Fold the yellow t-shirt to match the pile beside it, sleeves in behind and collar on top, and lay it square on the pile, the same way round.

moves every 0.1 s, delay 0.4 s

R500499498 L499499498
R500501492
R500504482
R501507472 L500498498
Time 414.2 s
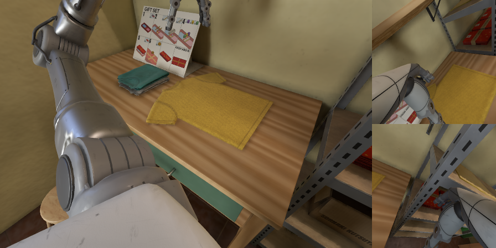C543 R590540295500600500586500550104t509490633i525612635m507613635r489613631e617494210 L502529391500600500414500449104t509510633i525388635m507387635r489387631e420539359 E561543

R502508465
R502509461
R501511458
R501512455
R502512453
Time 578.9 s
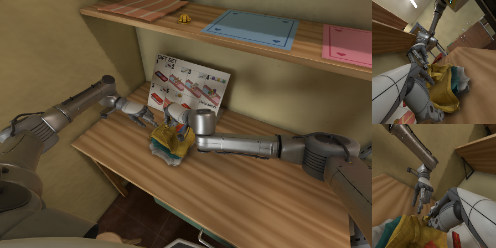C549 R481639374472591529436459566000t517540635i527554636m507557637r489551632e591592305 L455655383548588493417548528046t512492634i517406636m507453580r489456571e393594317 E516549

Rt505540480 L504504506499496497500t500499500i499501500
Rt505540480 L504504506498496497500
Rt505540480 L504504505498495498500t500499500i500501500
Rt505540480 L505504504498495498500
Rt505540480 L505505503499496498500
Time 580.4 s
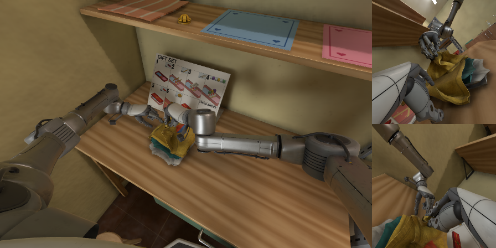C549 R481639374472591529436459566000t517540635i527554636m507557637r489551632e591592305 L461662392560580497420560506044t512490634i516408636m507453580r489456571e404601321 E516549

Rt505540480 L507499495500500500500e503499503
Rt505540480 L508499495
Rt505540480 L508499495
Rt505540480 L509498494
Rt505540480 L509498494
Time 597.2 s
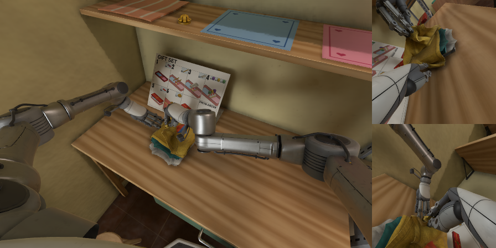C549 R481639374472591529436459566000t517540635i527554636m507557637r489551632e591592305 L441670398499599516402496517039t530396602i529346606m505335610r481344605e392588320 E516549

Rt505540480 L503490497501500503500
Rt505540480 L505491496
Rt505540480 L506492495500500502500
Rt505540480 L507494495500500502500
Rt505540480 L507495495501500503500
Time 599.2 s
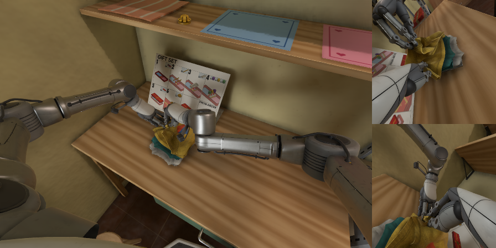C549 R481639374472591529436459566000t517540635i527554636m507557637r489551632e591592305 L451661392489598518402486517039t530396602i529345604m504336612r481344605e388583320 E516549

Rt505540480
Rt505540480 Lm501495495
Rt505540480 Li500501501
Rt505540480 Lm500498498
Rt505540480 Lm500501503
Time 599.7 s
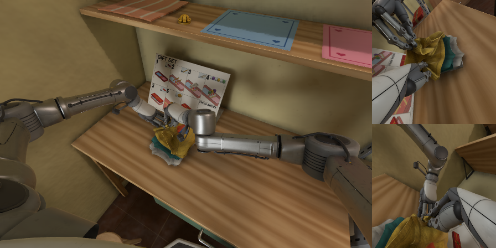C549 R481639374472591529436459566000t517540635i527554636m507557637r489551632e591592305 L452661391488598518403485517041t530396602i529345604m505333606r481344605e388583319 E516549

Rt505540480 Lm499502504
Rt505540480 Lm499503505
Rt505540480 Lm499506508
Rt505540480
Rt505540480 Li500501501m500503504
Rt505540480
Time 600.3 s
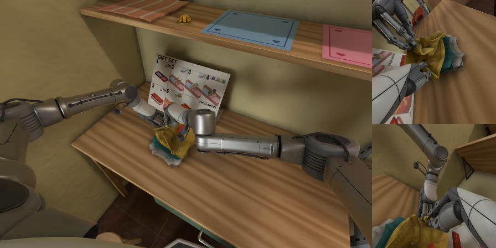C549 R481639374472591529436459566000t517540635i527554636m507557637r489551632e591592305 L452661391488598518403485517042t530396602i529345604m506330604r481344605e388583320 E516549

Rt505540480
Rt505540480
Rt505540480
Rt505540480 Lm500502502
Rt505540480
Rt505540480 L500500498501499499500
Rt505540480 L499502496502497496500
Rt505540480 L498505493503494493500
Rt505540480 L497507491503492491500i501500500
Rt505540480 L498507490504491491500m500500501
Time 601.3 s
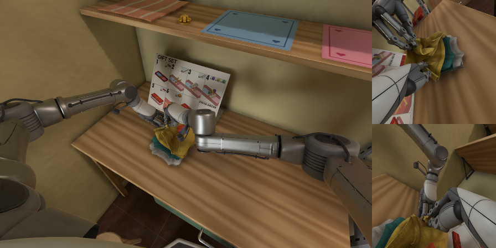C549 R481639374472591529436459566000t517540635i527554636m507557637r489551632e591592305 L452661391488598518403485517040t530396602i529345605m504335610r481344605e388583320 E516549

Rt505540480 L499506489504490492500m500499500e486505483
Rt505540480 L499504488505489494500m500499499
Rt505540480 L499502487505488497500m500499498
Rt505540480 L500500486505487500500m500500499
Rt505540480 L501499486503486501500m500501500
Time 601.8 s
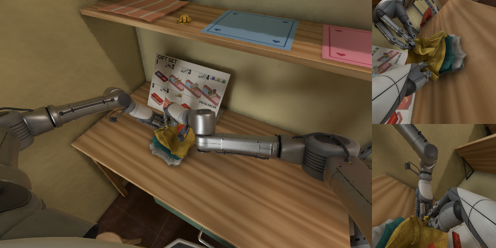C549 R481639374472591529436459566000t517540635i527554636m507557637r489551632e591592305 L452664388498598522400497506039t530396601i529345605m505335611r481344605e382585312 E516549

Rt505540480 L502499485502486500500m500501500
Rt505540480 L503499485501486500500i499500500m500501500
Rt505540480 L503500485501486501500m500495493
Rt505540480 L504500485500485501500m501493491
Rt505540480 L505500485500484501500m501492489
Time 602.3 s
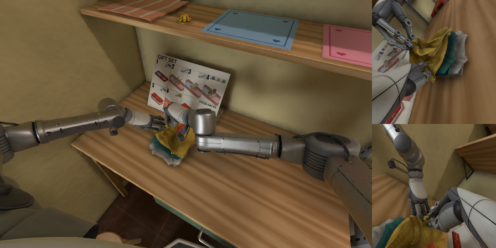C549 R481638374472591529436459566000t517540635i527554636m507557637r489551632e591591306 L451665383497596528402502483038t530396601i529345605m504337614r481344605e375587303 E516549

Rt505540480 L505499486500484501500m501495493
Rt505540480 L505499486501485501500i501500500m500500499
Rt505540480 L506499486501485501500
Rt505540480 L507499487500485502500m500501500
Rt505540480 L508499488500485502500m500496495
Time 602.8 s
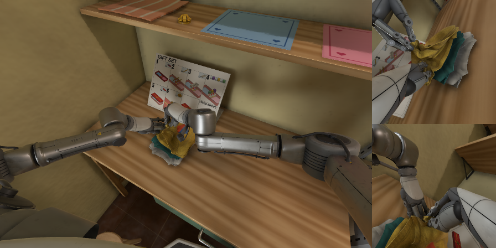C549 R481639375472591529436459566000t517540635i527554636m507557637r489551632e591591306 L452665376491596527408502460038t530396601i528345604m505337614r481344605e375599291 E516549

Rt505540480 L509499488500486501500
Rt505540480 L508499488500487501500
Rt505540480 L508499489500487501500
Rt505540480 L508499490500488501500m500501500
Rt505540480 L508499491500489501500
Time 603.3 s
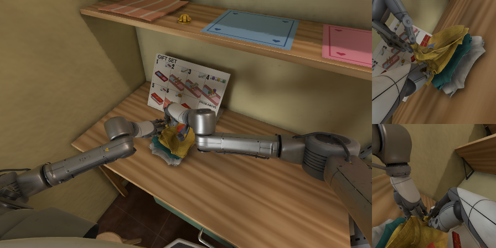C549 R481639375472591529436459566000t517540635i527554636m507557637r489551632e591591306 L455664369482596523425501434037t530396601i529345604m505339616r481344605e381613282 E516549

Rt505540480 L508499492500490501500m500497495
Rt505540480 L508499493500490501500
Rt505540480 L507499494499491501500m500493491
Rt505540480 L506499496499494501500m500496494
Rt505540480 L504499497500497501500m500501500
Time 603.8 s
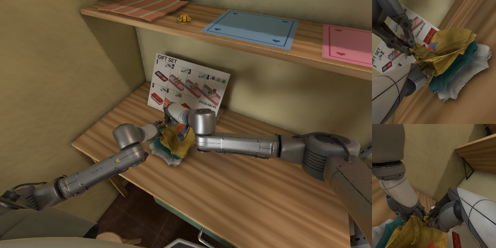C549 R481639375472591529436459566000t517540635i527554636m507557637r489551632e591591306 L459664364477596518441501419037t530396601i529345604m505340617r481344605e390624277 E516549

Rt505540480 Li499500500m500501500
Rt505540480 Lm500496495
Rt505540480
Rt505540480 Lm500493492
Rt505540480 Lm500496495
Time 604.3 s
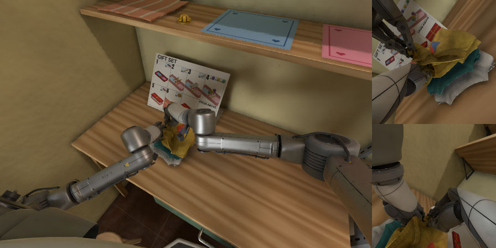C549 R481639375472591529436459566000t517540635i527554636m507557637r489551632e591591306 L461664362474596514453500412038t530396601i529345604m505338615r481344605e397629276 E516549

Rt505540480 L500500500i501500500m500501500
Rt505540480 Lm500500499
Rt505540480 Lm500501500
Rt505540480 Li500500501m500495493
Rt505540480 L501500499m500494492
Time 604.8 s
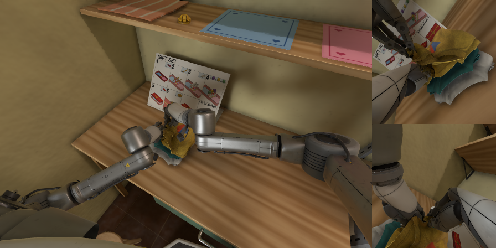C549 R481639375472591529436459566000t517540635i527554636m507557637r489551632e591591306 L461664362474596514453500412039t530396601i528345604m505336612r481344605e397629276 E516549

Rt505540480 Lm500493491
Rt505540480 Li500501501m500496494
Rt505540480 Lm500501500
Rt505540480 Li500501500m500501500
Rt505540480 L500496498499500500500t500500499m500501500
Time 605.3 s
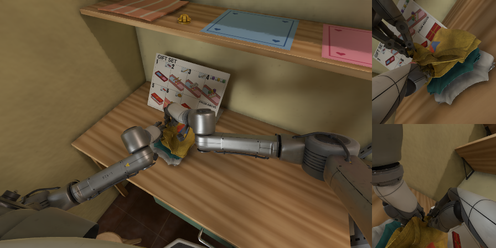C549 R481639375472591529436459566000t517540635i527554636m507557637r489551632e591591306 L461664362474596514453500412038t530396601i529344604m504338615r481344605e397629276 E516549

Rt505540480 L499493497498500501500m500495493
R499500499t505540480 L496493496498501501500m500494492
R499501500499500499500t505540480 L494494495498502500500t500500501m500494493
R498502500t505540480 L492495492498502500500
R497502500t505540480 L491496490498502500500m500501500
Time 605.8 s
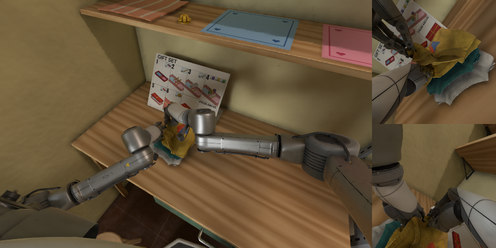C549 R481639375472591529436459566000t517540635i527554636m507557637r489551632e591591306 L461664362474596514453500412037t530396601i529345605m504340617r481344605e397629276 E516549

R496504500t505540480 L489497489498502500500
R496505500499500499500t505540480 L488498488498503500500
R494507500t505540480 L487499487498503499500m500494493
R492507501499500499500t505540480 L486499486498502499500
R491509501498500498500t505540480 L484498486499504499500
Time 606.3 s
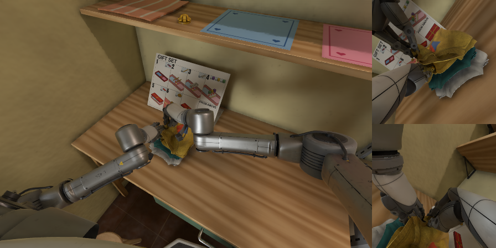C549 R480640375473592528436461566000t517540635i527554636m507557637r489551632e589591306 L458662359474596511450497413038t530396602i529346605m504338614r481344605e393626275 E516549

R490509501497500496500t505540480 L482498487499507499500
R490509501496500496500t505540480e482485511 L479497488499509499500m500501500
R490508500495500496500t505540480e481484512 L477497488499509499500
R489508500495500496500t505540480 L476495488499509498500
R489508499495500495500t505540480 L476494489498509498500m500494493
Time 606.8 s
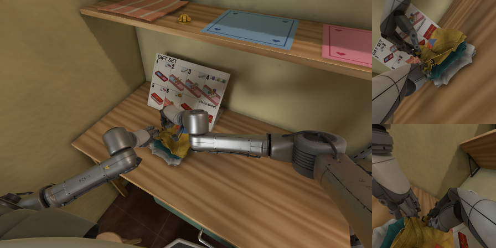C549 R476644376475593526435464567000t517540635i527554636m507557637r489551632e584592308 L451661352476597509445495416038t530396601i529346605m504337614r481344605e384621269 E516549

R490507498495500495500t505540480 L475493491498509499500
R491506498495500495500t505540480 L473492493499508499500
R492506498496500495500t505540480 L472492496499508499500m500501500
R492505498496500496500t505540480 L473492499498509499500m500501500
R494505499495501496500t505540480 L474493502498509499500
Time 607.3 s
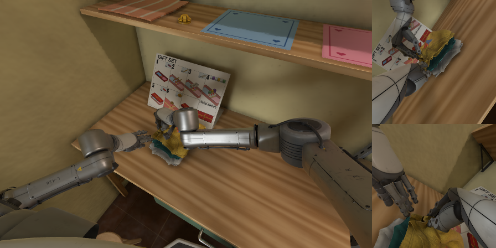C549 R471650376482597518433475569000t517540635i527554636m507557637r489551632e575585313 L439660347481597511432495427036t530395601i529346605m504340617r481344605e369606262 E516549

R495504499495500495500t505540480 L475493504498508499500m500494493
R496503499495500495500t505540480 L477495506498508499500
R496501499496500495500t505540480 L479496507499509499500
R498501500496500495500t505540480 L483497509499509499500
R498501499496500496500t505540481e480483503 L487498509498509499500m500501500
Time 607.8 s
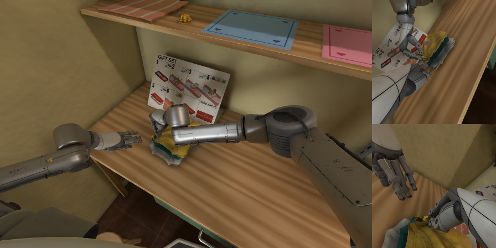C549 R467654376490599509431487571000t517540635i527554636m507557637r489551632e565579316 L426656345484598512421495439036t530395601i529346605m504341618r481344605e358584261 E516549

R499500499497500497500t505540481 L492499509498509499500
R500499498t505540481 L495498508498508499500
R501500498t505540481 L498498505499505500500m500494493
Rt505540481
Rt505540481
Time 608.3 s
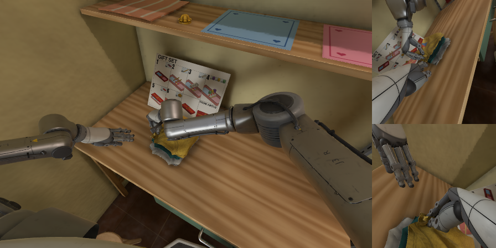C549 R466656375499600501430498572000t517540636i527554636m507557637r489551632e556571318 L416655350488599511412495453038t530395601i529346605m504337614r481344605e355563270 E516549

Rt505540481
Rt505540480 Lm500501500
Rt505540480
R501499498t505537483i493481491m499489494r500502500
R501498497t502518492i498499499m500501497r499512501 Lm500495493
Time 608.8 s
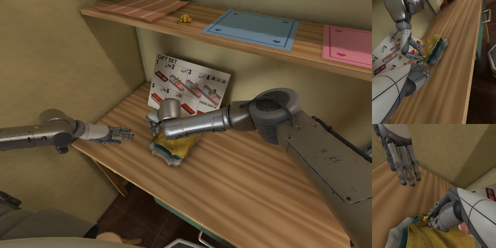C549 R465656375500600500430500572000t517540636i527554636m507557637r489551632e555569318 L414655352489599511409494460038t530395601i529346605m504337614r481344605e355559275 E516549

R502498497t498493499i499516501m500510498r499522501
R502498497t497482499i500522500m500516499r500525500
R502498498t497479499i499520499m499516499
R502497498t498485500i499514499m500514501
Rt499495500i499505499m500507500
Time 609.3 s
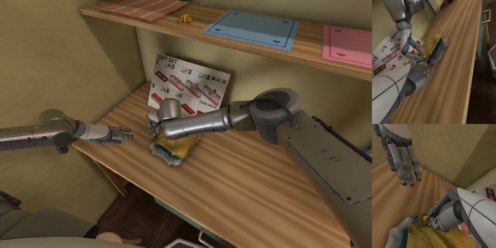C549 R465656375500600500430500572000t517540635i527555636m507558636r489554632e555569318 L414655352489599511409494460036t530395601i529346605m504341618r481344605e355559275 E516549

R501498497t500500501
R501497497t500501500
R501494497
R501491498
R500489498
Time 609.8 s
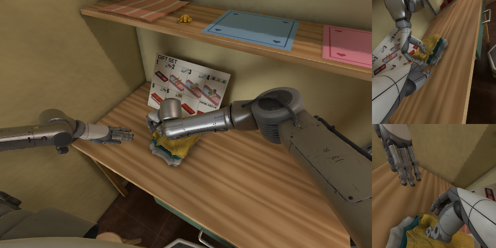C549 R466655375500600500430500572041t514522634i525579635m507578635r489579632e556569318 L414655352489599511409494460038t530395601i529346605m504338615r481344605e355559275 E516549

R500487499
R500486498
R500486498
R500487498
R500488498
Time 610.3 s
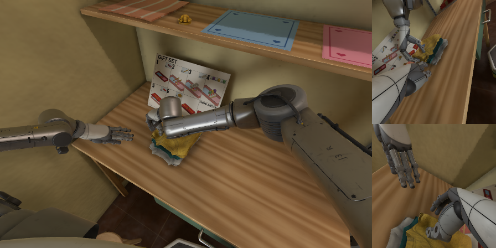C549 R466652374500600500430500572040t514523634i525579635m507579635r489579632e557567319 L414655352489599511409494460038t530395601i529346605m504338615r481344605e355559275 E516549

R500490498
R500492499
hold
hold
hold
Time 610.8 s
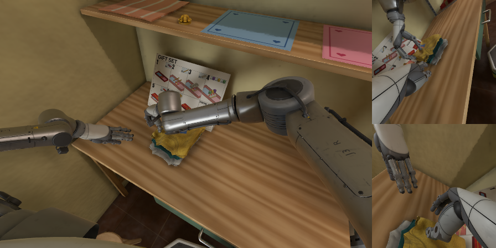C549 R465646374500600500430500572040t514523634i525579635m507579635r489579632e558562319 L414655352489599511409494460038t530395601i529346605m504338615r481344605e355559275 E516549

Re499506499
Re504522496
R501499498e506535493
Re504542490
Re501544487
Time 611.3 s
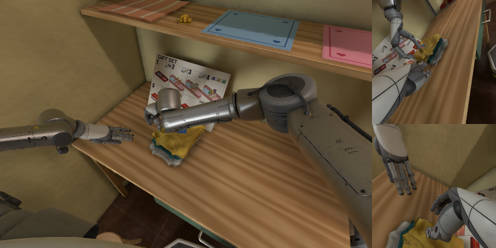C549 R465644374500600500430500572040t514523634i525579635m507579635r489579632e558561320 L414655352489599511409494460038t530395601i529346605m504338615r481344605e355559275 E516549

Re496544485
Re492541484
Re492528488
hold
hold
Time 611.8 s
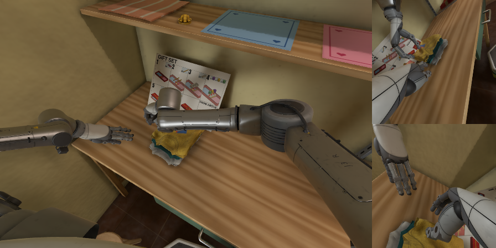C549 R465644374500600500430500572040t514523634i525579635m507579635r489579632e561577316 L414655352489599511409494460038t530395601i529346605m504338615r481344605e355559275 E516549

R502499498
R507497494500501500500 L502499503500501500500
R514496488 L503500508500503500500
R519495484501502499500 L505500511500505500500
R522496483501502498500 L505500513500505500500
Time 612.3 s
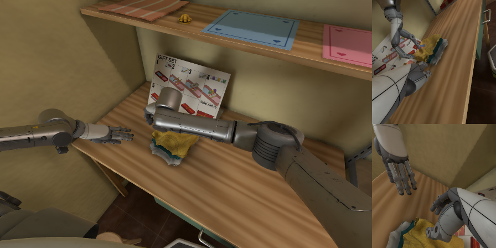C549 R465644374500600500430500572040t514523634i525579635m507579635r489579632e560589311 L414655352489599511409494460038t530395601i529346605m504338615r481344605e355558275 E516549

R524496481500502498500 L505500515501506500500
R526496479500502498500 L506501516501506500500
R528496477500502498500 L506502517500507500500
R529497476500503498500 L507502518500507500500
R531498475500503498500e529503491 L508502519501507500500
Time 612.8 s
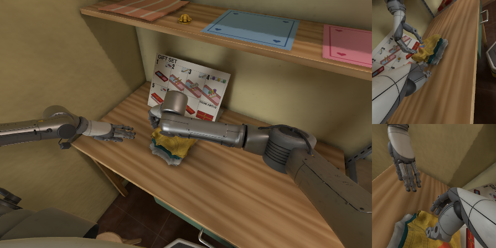C549 R472643369501600501432500573040t514522634i525579635m507579635r489579632e569591310 L415656357490599511406495465038t530395601i529346605m504338615r481344605e357562279 E516549

R532499475501503498500e530502490 L508503519501508500500m500501500
R534501475501503497500 L509503520500508500500m500496495
R534503474500503497500 L509503520500508500500
R534505474500502497500 L510504520501508500500
R534506475500502498500 L510505519501508500500
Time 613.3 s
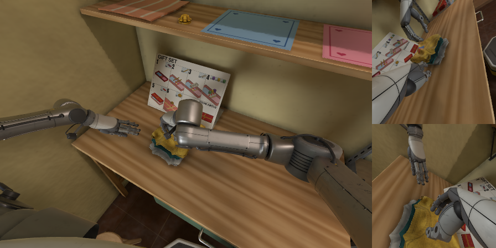C549 R487641358504600503436501577040t514522634i525579635m507579635r489579632e585595306 L418657367492599513403495477038t530395601i529346605m504338615r481344605e361570286 E516549

R534508476500503498500 L510505519501508500500m500501500
R533510477500503497500 L510505518500507500500
R532512478500503497500e524504481 L511506517500507500500
R530514479500503498500e523503481 L511506516501507500500m500494493
R528515482500502498500e521505480 L511505515501507500500
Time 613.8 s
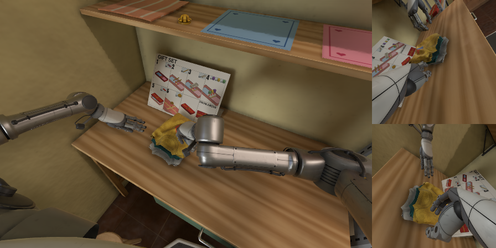C549 R504643346508600505439501580040t514522634i525579635m507579635r489579632e601598297 L422660378495599514400496492038t530395601i529346605m504337614r481344605e368580296 E516549

R526517484500502498500e517506480 L510505514501507500500
R523518487500502498500 L509505512500506500500
R519518490501502498500 L509506510500505500500m500501500
R516518492501502498500 L508505509501504500500
R512516494 L507503508501504501500
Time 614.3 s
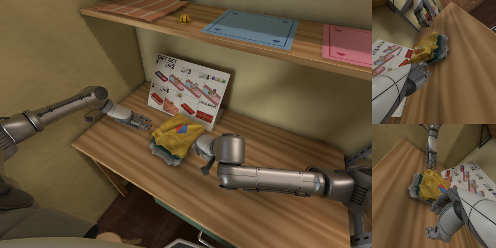C549 R519649337511599505444502583040t514522634i525579635m507579635r489579632e614602286 L427664386497599515400496504037t530395601i529346605m504339616r481344605e377587306 E516549

R507509497500501499500 L504501504m500494493
R503503498
hold
hold
Lm500501500
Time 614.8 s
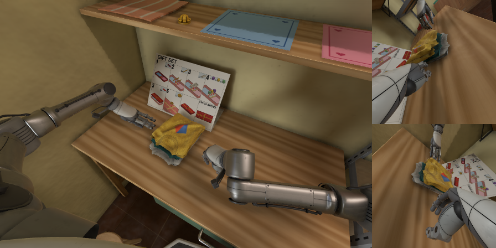C549 R530659332515599506447503584040t514522634i525579635m507579635r489579632e620606277 L431667393499599516401497515036t530395601i529346605m504341618r481344605e385590313 E516549

hold
L501498498
Lm500494493
hold
hold
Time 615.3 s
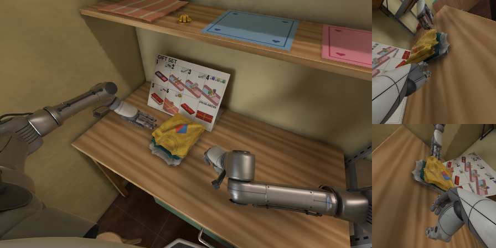C549 R531660332515599505447504585040t514522634i525579635m507579635r489579632e620606277 L432667394499599516401496516038t530395601i529346605m504337614r481344605e385590313 E516549

Rt500503500i500504501m500501501
Rt504522500i501522500m500514504r500506501 Lm500501500
Rt510552489i503553489m500542502r499521502
Rt514570474i503563475m499563491r496552492
Rt513561468i502551472m498565477r493567476 Lm500495493
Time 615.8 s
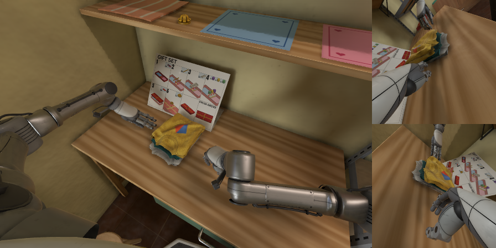C549 R531660332515599505447504585040t514522634i525579635m507579635r489579632e620606277 L432667394499599516401496516038t530395601i529346605m504337614r481344605e385590313 E516549

Rt509538473i501523483r494549477
Rt504514487i500509491
Rt501505495i500504495m499510490r498510490
Rm500507493r499506494
R500500499 L501499499501500500500m500501500
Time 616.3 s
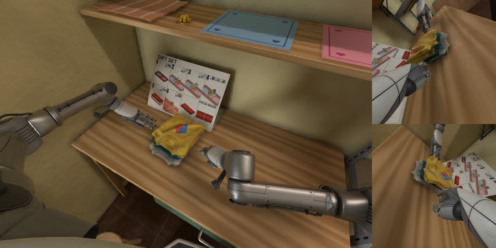C549 R531660332515599505447504585038t527589615i528644615m506641630r485628626e620606277 L432667394499599516401496516036t530395601i529346605m504340617r481344605e385590313 E516549

R499503499 L503499499502500499500m500497495
R498505499 L504499499503500499500
R498506500501501499500 L504499499504500500500
R498507501501501498500 L504500499504500500500
R497508500 L505500498504501499500
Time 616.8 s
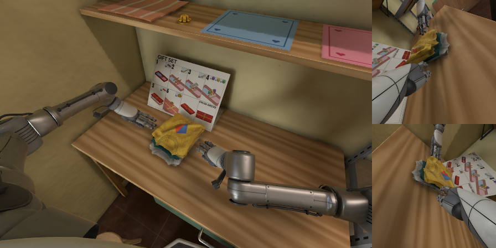C549 R530660332515599505447504585039t530604602i529654605m505665610r481656606e620606277 L432667394499599516401496516037t530395601i529346605m504338615r481344605e385590313 E516549

R495508500500501498500 L505500499505501499500e498500498
R495508501501501498500 L506500499506500500500m500501500
R494507502 L506500499506500500500m500497495
R494507502501500499500 L505499498505500499500
R494506502501501498500 L505499499505500499500
